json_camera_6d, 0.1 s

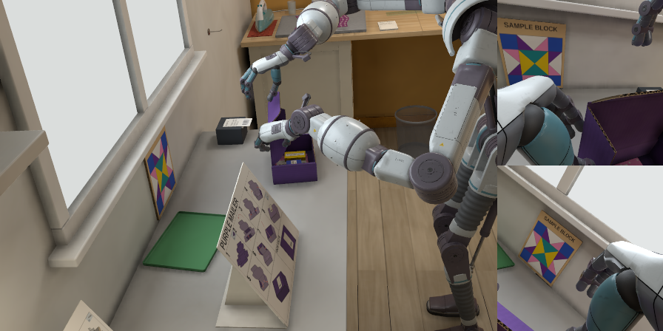R 39 -255 2147, -20 88 44, -97 -11 -22, 59, tips 21 18 153, 30 98 155, 6 98 154. L 92 -77 2089, 9 38 92, 100 -3 -9, 42, tips 22 -23 153, 30 -85 155, 5 -85 155. Base. Camera 1941, -11 -87 -48
{"right": {"position": [0.039, -0.255, 2.147], "rotation": [0.142, 0.465, -0.874, -0.970, -0.113, -0.218], "gripper": 0.059, "thumb": [0.021, 0.018, 0.153], "index": [0.030, 0.098, 0.155], "middle": [0.006, 0.098, 0.154]}, "left": {"position": [0.092, -0.077, 2.089], "rotation": [0.003, -0.923, 0.385, 0.996, -0.034, -0.088], "gripper": 0.042, "thumb": [0.022, -0.023, 0.153], "index": [0.030, -0.085, 0.155], "middle": [0.005, -0.085, 0.155]}, "base": [0.000, 0.000, 0.000]}

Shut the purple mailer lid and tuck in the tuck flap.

{"right": {"position": [0.040, -0.255, 2.148], "rotation": [0.142, 0.466, -0.874, -0.970, -0.113, -0.217], "gripper": 0.060, "thumb": [0.021, 0.018, 0.153], "index": [0.030, 0.099, 0.155], "middle": [0.006, 0.099, 0.154]}, "left": {"position": [0.090, -0.065, 2.069], "rotation": [0.100, -0.888, 0.448, 0.989, 0.039, -0.142], "gripper": 0.039, "thumb": [0.022, -0.026, 0.153], "index": [0.030, -0.086, 0.154], "middle": [0.005, -0.085, 0.155]}, "base": [0.000, 0.000, 0.000]}
